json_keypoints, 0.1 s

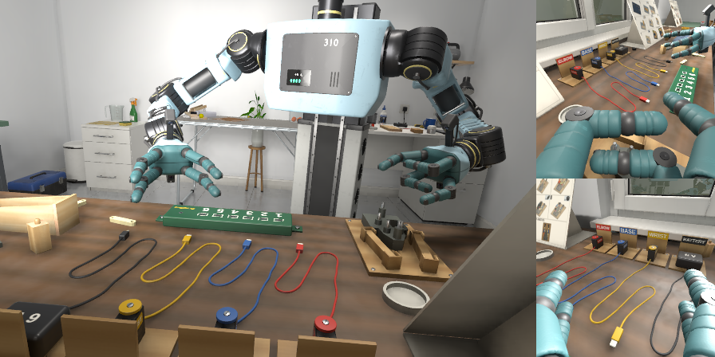R 536 -78 834, 63 73 -26, 76 -65 0, 112, tips 19 -66 131, 19 66 131, -19 66 131, -19 -66 131. L 338 262 857, 78 -56 -26, -58 -81 0, 8, tips 19 45 131, 19 20 94, -19 -45 131, -19 -20 94. Base. Camera 935 287 1002, -86 -42 -27, -45 89 6
{"right": {"points": [460.3, -166.3, 864.7, 485.8, -35.4, 833.8, 585.8, -121.1, 834.0], "thumb": [18.6, -66.0, 131.1], "index": [18.6, 65.8, 131.1], "middle": [-18.6, 65.9, 131.1], "ring": [-18.6, -66.0, 131.1]}, "left": {"points": [244.5, 330.1, 888.3, 330.2, 250.9, 857.2, 346.8, 273.9, 857.2], "thumb": [18.6, 44.6, 131.1], "index": [18.6, 20.0, 93.5], "middle": [-18.6, -44.5, 131.0], "ring": [-18.6, -20.1, 93.5]}, "base": [0.0, 0.0, 0.000]}

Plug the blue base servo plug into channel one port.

{"right": {"points": [463.8, -160.8, 874.1, 491.4, -36.2, 837.8, 579.2, -107.6, 835.9], "thumb": [18.6, -53.6, 131.1], "index": [18.6, 53.9, 131.1], "middle": [-18.6, 53.9, 131.1], "ring": [-18.6, -53.6, 131.1]}, "left": {"points": [250.5, 333.6, 888.4, 327.9, 246.5, 856.4, 346.6, 267.8, 856.2], "index": [18.6, 20.0, 93.4], "middle": [-18.6, -44.8, 131.0], "ring": [-18.6, -20.0, 93.6]}, "base": [0.1, 0.0, 0.000]}
